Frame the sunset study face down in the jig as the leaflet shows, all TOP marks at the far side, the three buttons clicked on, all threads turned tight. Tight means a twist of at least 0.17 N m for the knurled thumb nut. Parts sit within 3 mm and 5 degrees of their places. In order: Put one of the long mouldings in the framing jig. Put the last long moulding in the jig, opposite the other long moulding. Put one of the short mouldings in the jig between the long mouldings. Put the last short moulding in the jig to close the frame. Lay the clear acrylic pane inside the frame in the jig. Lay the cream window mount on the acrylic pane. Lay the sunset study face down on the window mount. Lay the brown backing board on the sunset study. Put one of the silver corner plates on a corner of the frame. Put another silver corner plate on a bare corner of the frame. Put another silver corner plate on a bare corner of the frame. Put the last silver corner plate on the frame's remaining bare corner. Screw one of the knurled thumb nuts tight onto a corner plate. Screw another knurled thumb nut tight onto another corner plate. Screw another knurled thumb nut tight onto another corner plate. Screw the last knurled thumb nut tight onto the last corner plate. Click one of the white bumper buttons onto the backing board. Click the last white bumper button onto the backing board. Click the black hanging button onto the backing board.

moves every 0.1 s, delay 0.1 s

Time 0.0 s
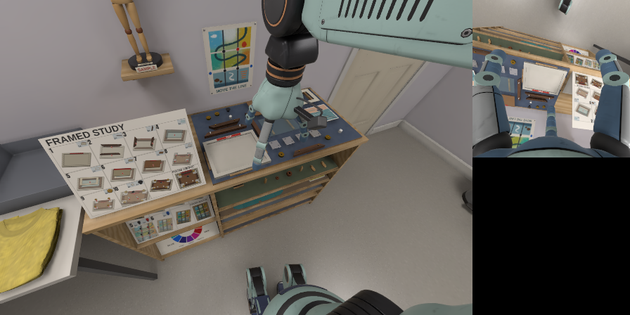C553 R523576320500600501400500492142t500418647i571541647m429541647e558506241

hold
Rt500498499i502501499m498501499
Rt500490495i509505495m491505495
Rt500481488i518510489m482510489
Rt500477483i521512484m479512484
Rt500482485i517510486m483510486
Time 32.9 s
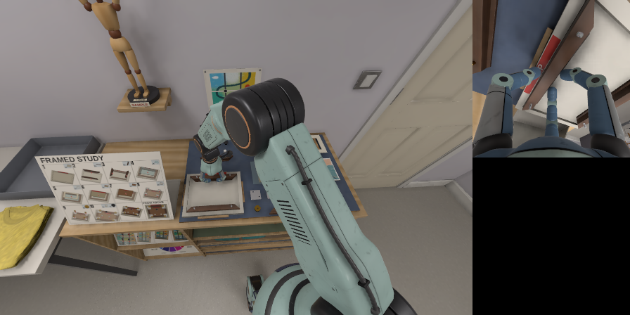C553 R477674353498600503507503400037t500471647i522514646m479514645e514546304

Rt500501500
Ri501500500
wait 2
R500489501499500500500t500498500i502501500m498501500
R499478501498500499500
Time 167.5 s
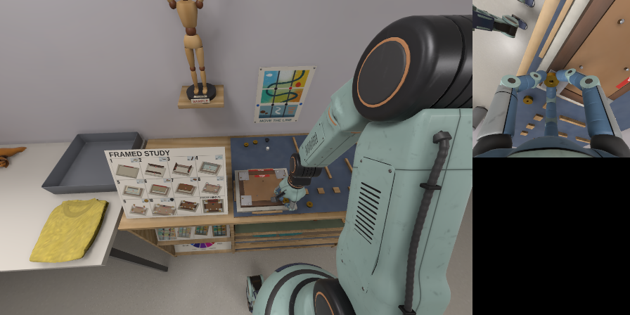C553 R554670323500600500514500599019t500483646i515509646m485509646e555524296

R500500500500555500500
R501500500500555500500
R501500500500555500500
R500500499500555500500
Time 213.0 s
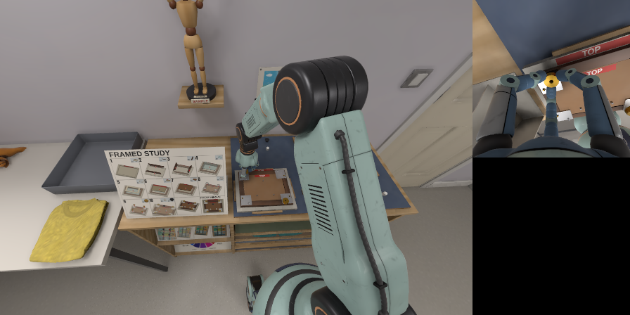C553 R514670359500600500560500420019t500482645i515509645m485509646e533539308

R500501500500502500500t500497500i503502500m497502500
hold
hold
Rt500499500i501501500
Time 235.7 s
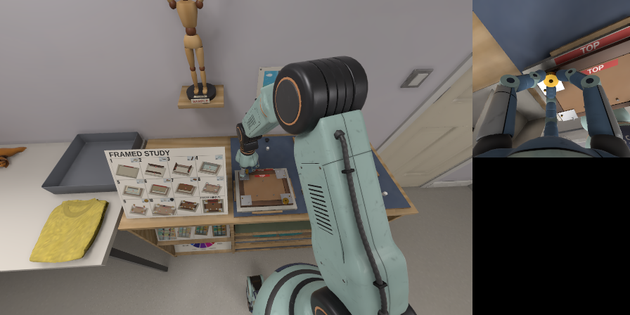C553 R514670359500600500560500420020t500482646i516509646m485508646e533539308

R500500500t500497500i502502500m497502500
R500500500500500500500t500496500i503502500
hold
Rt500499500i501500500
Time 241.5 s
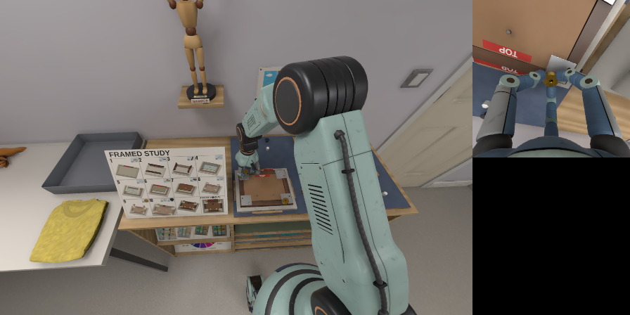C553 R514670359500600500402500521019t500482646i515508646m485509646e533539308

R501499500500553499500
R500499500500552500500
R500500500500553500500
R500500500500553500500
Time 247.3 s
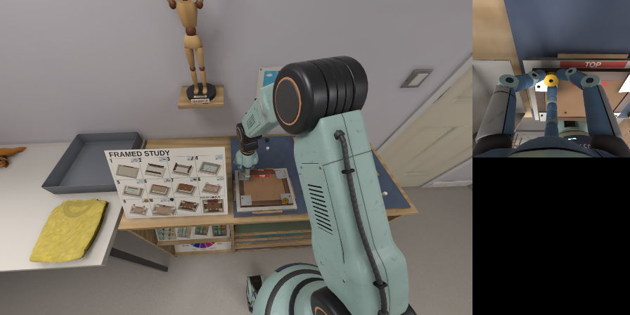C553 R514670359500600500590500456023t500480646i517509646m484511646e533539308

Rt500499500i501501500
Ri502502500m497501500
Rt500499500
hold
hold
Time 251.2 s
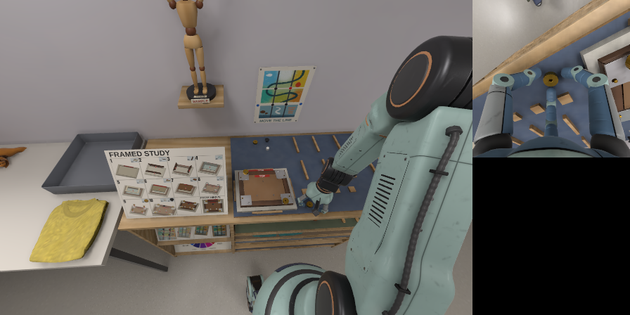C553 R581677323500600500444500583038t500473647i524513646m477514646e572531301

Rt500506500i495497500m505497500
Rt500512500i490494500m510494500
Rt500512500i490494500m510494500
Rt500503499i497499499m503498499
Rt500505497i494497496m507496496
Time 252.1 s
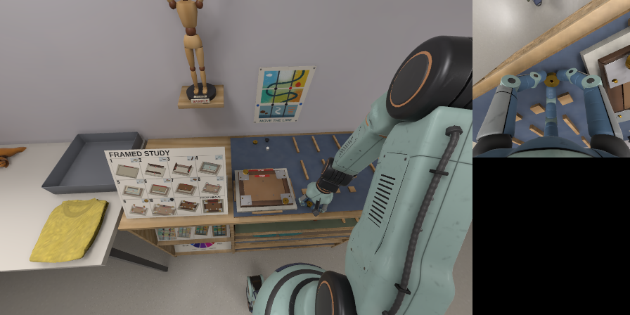C553 R581677323500600500444500583020t500483646i516509646m484509646e572531301

hold
Rm513494493
R500499500
R500492500
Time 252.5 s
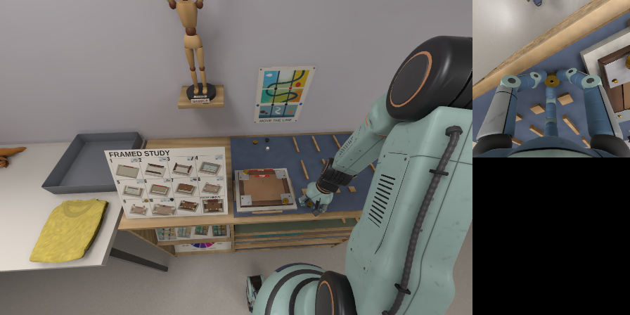C553 R581677323500600500444500583020t500483646i516509646m484509646e572531301

R499483500500499500500
R496473500500494500500
R490467500500487500500
R477475500500473500500
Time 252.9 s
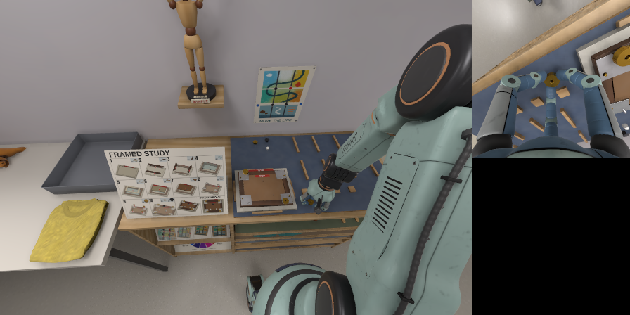C553 R580670323500600500441500581020t500483646i516509646m484509646e570525295

R466488500499460500500
R461496500499453500500
R459499500500451501500
R459500499500452501500
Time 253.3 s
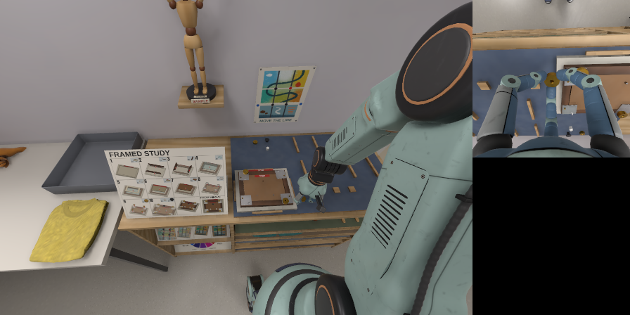C553 R567663323501600500408501538020t500483646i516508646m484509646e561520289

R460500499500452501500
R460500500500452501500i487495494
R460500500500452501500
R460500500500452500500
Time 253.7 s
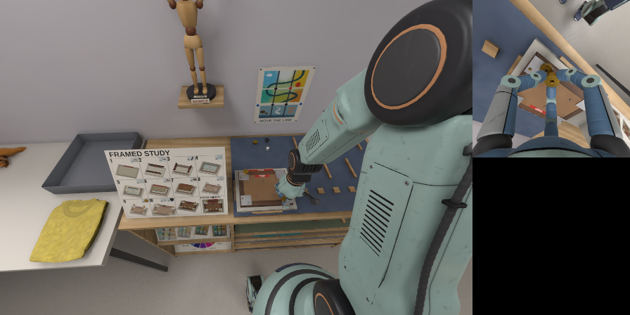C553 R547663323500600500410500457020t500483646i516509646m484509646e550520289

R460500499500451501500
R459500499500451501500
R460500500500453501500
R463500500500456501500
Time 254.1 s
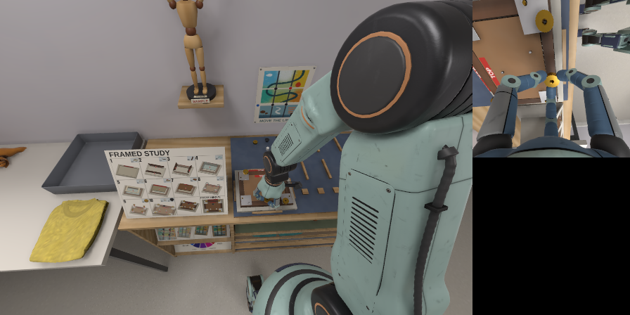C553 R531663322501600500455501411020t500483646i516509646m484509646e543521289

R468500500500462501500
R479503500500474501500
R488505500500484501500
R494504500
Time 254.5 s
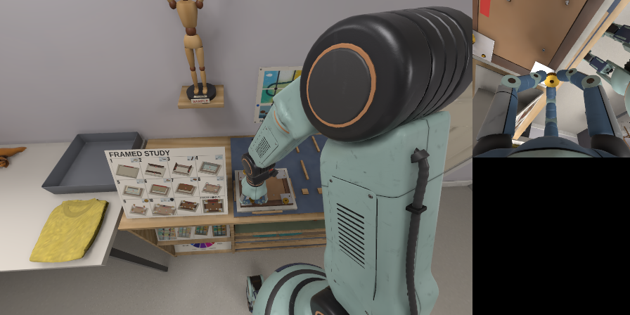C553 R517664322500600500512500401020t500483646i516509646m484509646e535523290

R498501500
R500500500500500500500
hold
hold
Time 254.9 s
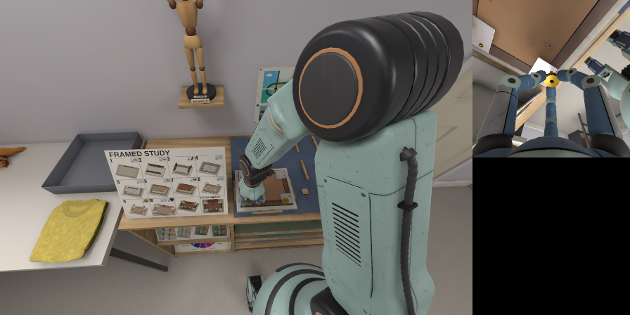C553 R516665322500600500515500401020t500483646i516509646m484509646e534523290

R499505500
R498510499
R498510500
R500507500
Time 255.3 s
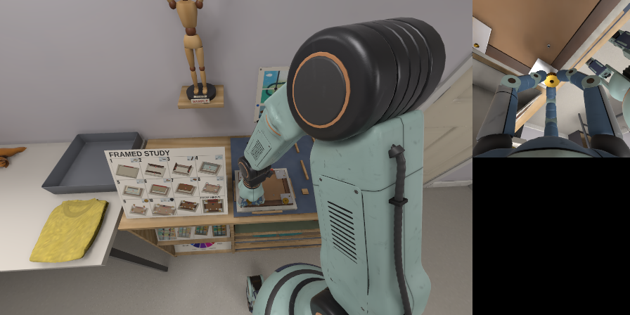C553 R516667322500600500515500401020t500483646i516509646m484509646e533524291

R500505500
R500504500i488493494m513495494
R500503500
hold
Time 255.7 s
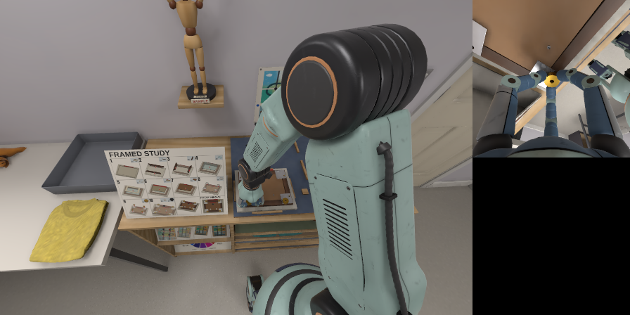C553 R516670322500600500515500401020t500483646i516509646m484509646e532526293

hold
R500500500500522500500t500511495i486492493m515494493
R500500500500544500500m516493492
R500501500500552500500i484493492m515492492
R500501500500552500500
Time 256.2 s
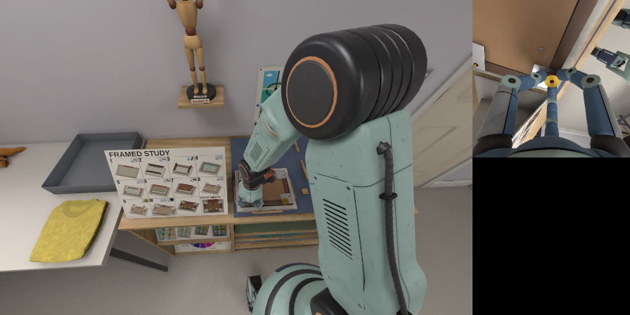C553 R516670322500600500482500402019t500484646i517508646m486511645e532526293

R500500500500553500500m512489493
R500500500500553500500
R500501500500552500500
R499501500500552500500i483495492
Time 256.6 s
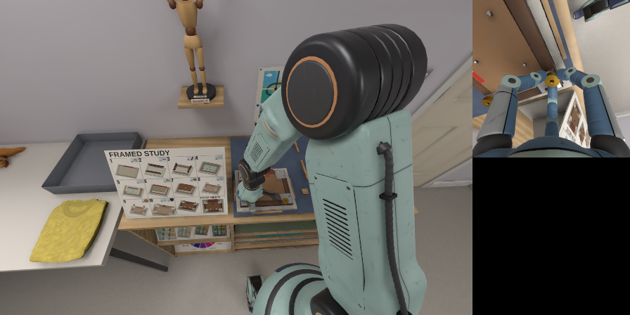C553 R516670322500600501412500452019t500483646i517508646m486510645e532526293

R499500500499553500500
R499500500499552500500
R500501500500552500500
R499501501500553500500
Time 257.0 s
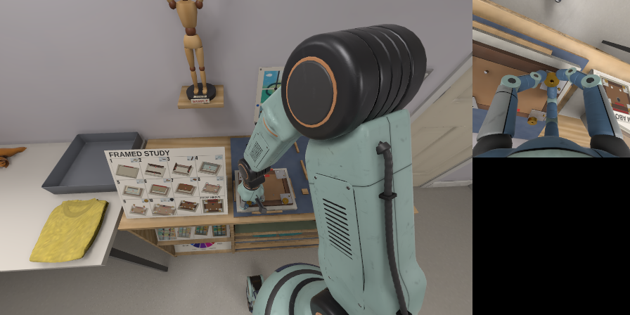C553 R516670322500600500404500529019t500483646i517508646m486510646e532526294

R499500501500553500500i483496492m512489492
R500500501500552500500
R500501501500552500500
R499501501500553500500
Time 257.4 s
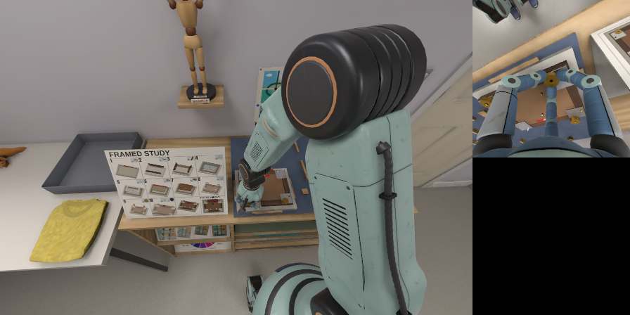C553 R516670322500600500445500584019t500483646i515509645m485509645e532526294

R499500501500553500500t500512494i485493493m512490493
R500500501500553499500
R500501501500552499500
R500501501501549500500t500509496i490495495m510493495
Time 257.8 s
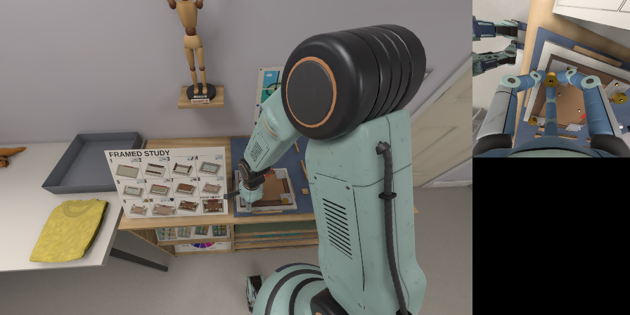C553 R516670322500600500522500597019t500482646i515509645m485508646e532526294

R500500500501531500500t500503499i497498499m504498499
Rt500499500i501501500m499501500
Rt500497500i503502500m497501500
R500501501500500500500t500496500i503502500m497501500
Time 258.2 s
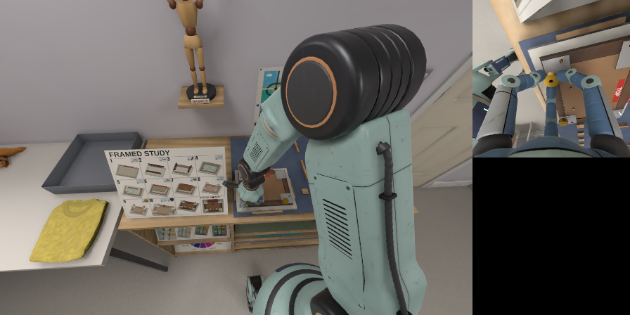C553 R516670322500600500564500577021t500482646i516510646m484510646e532526293

hold
Rt500498500i501501500m499501500
Rt500499500i501501500m499501500
Rt500499500i502500500m499501500
Rt500499500i502500501m499501500
Rt500499500m499501500
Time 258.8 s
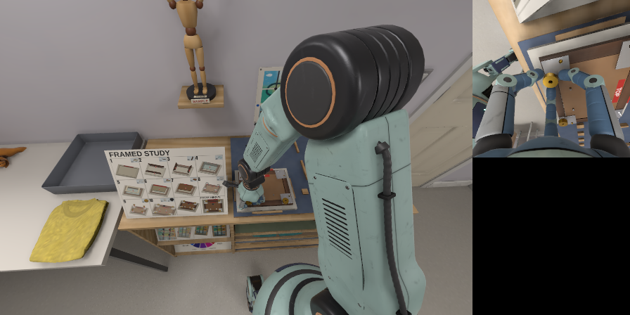C553 R516670322500600500564500577029t500477646i519512646m480511646e532526294

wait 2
R500500500500476500500
R500500500500452500500
R500500499500443500500
R500500499499443500500
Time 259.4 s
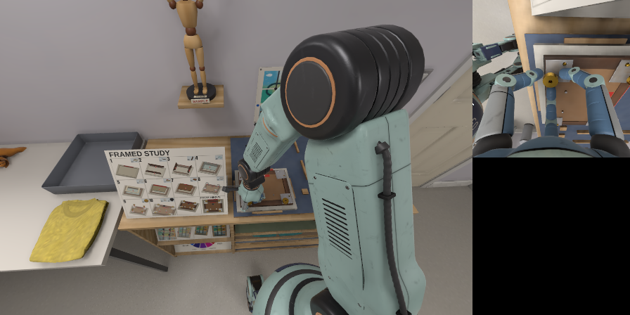C553 R516670322500600500534500594031t500476646i520512647m480512646e532526294

R500500500499443500500
R500500500500443501500
R500499500500443501500
R500499500500443500500
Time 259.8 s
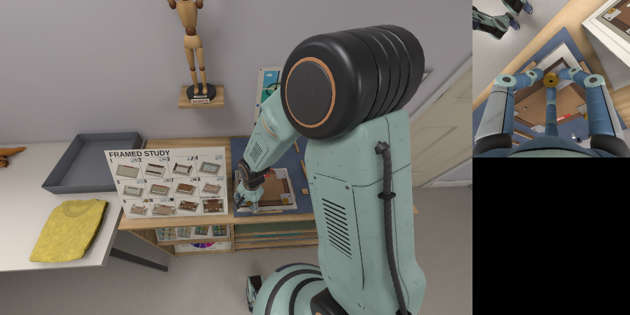C553 R516670322500600500450500587031t500476646i520512647m480512646e532526294

R500500500500443500500
R500500500500443500500
R500500500500443500500
R500500500500443500500
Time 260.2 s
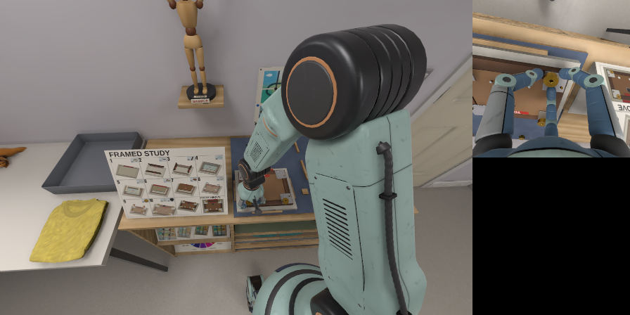C553 R516670322500600500402500518031t500476646i520512647m480512646e532526293

R500500500500443500500
R500500500500442500500
R500500500500443500500
R500500500500443500500
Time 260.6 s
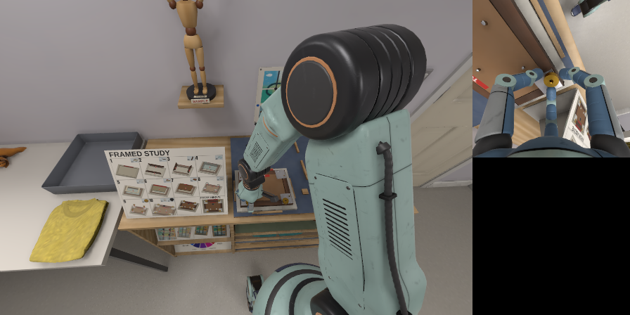C553 R516670322500600500423500436031t500476646i520512647m480512646e532526293

R500500500500443500500
R500499500500447500500t500505500i495497500m504498500
R500499500500467501500
Rt500505500i495497500
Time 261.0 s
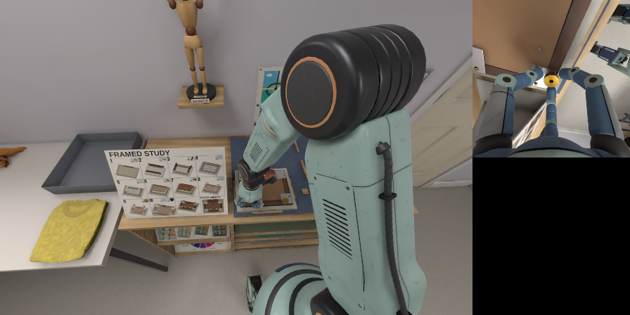C553 R516669322500600500496500400030t500477646i520511647m480512646e532526293

R500500500500498500500t500505500m504498500
Rt500500499i500500499m504498500
Rt500502499i495497498m502498499
Rt500507497i489494495m508495496
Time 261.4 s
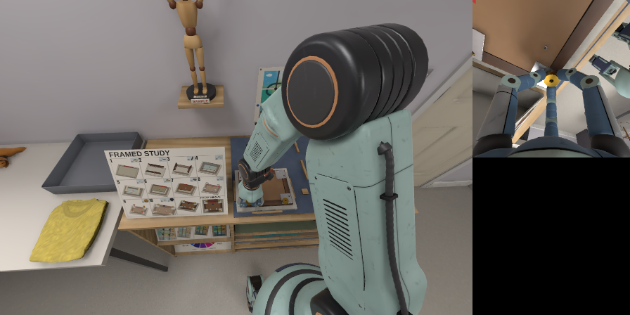C553 R516669322500600500507500400022t500481647i517510647m484510647e533526293

Rt500510496i486492493m510494494
hold
R500500500
Ri488493494
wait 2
R500500500500522500500
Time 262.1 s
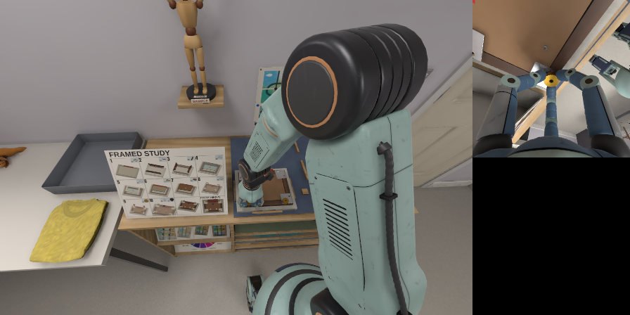C553 R516669322500600500507500400020t500482646i516509647m485509646e532526293

R500500500500544500500
R500500500500551500500t500509496i487492493m511494494
R500500500500552500500t500511495i485492492m512493493
R500500500500551499500t500512494i484491491m514492492
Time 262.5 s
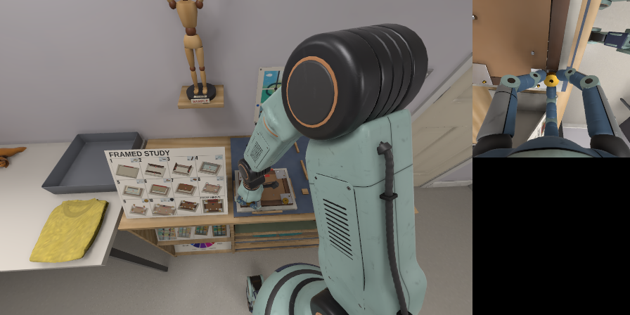C553 R516669322500600500456500410020t500482646i516509647m485509646e533526293

R500500500500551499500i483490491m514491492
R500500500500552500500
R500500500500552500500
R500500500500552500500
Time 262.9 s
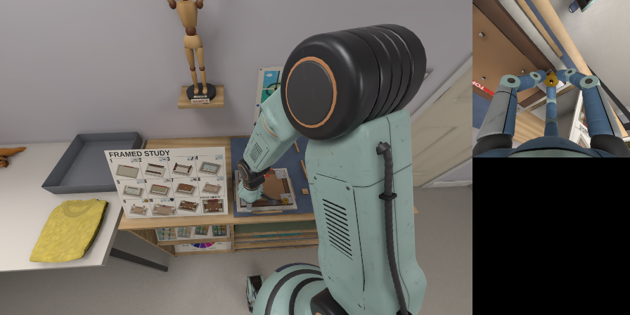C553 R516670322500600500406500467019t500483646i515509646m485509646e532526293

R500500500500552500500
R500500500500552500500
R500500500500551500500
R500500500500551500500
